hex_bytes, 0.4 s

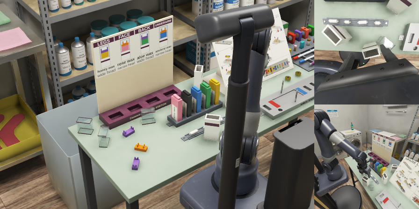R 315 1107 1503, -14 98 11, 60 0 80, 80. Base. Camera 1245, -1 59 81, 100 2 0

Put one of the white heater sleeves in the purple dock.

76F86C83C80080080045D800800800
